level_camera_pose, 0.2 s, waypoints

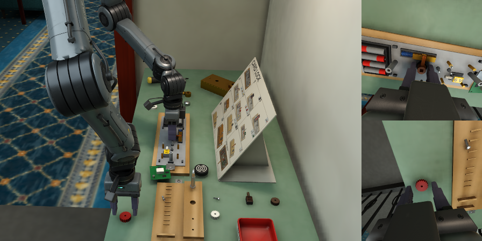R -143 813 781, 0 100 0, 100 0 -3, 48. L -14 810 1158, 0 100 0, -3 0 -100, 29. Base. Camera 849, 1 54 84, 100 -2 0
R464703445500600500600500497048 L497703540500600500497500400029 B500500500

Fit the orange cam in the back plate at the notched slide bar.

R464707445499600499600500497048 L497702540500600500497500400023
